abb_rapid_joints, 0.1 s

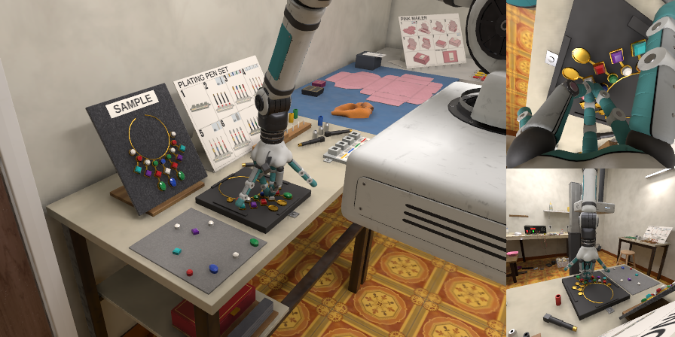R joints 23 71 82 0 27 1, 582 -220 787, 0 0 -100, 91 -41 0, 0, tips 0 -5 146, 108 -35 133, 6 5 150, -7 6 149, -111 -36 131. Torso joints 833. Base. Camera -3 551 1371, 57 -68 -47, -77 -64 0
MoveAbsJ [22.9,70.6,82.2,0.2,27.2,1.3], vmax, fine, tool0;
g_MoveTo 0.0;
Set_thumb [0.0,-5.3,145.6];
Set_index [108.3,-35.2,133.3];
Set_middle [5.9,5.0,150.3];
Set_ring [-6.6,5.7,148.7];
Set_little [-111.1,-36.1,130.8];
Set_torso [832.8];
Set_base [0.0,0.0,0.0];

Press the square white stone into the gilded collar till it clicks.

MoveAbsJ [23.0,72.1,80.9,0.1,27.0,1.1], vmax, fine, tool0;
Set_thumb [0.0,-2.5,145.0];
Set_index [107.3,-35.2,133.3];
Set_middle [0.1,0.2,147.0];
Set_ring [-1.7,2.1,145.8];
Set_little [-108.2,-35.3,132.8];
Set_base [-0.1,0.0,0.0];
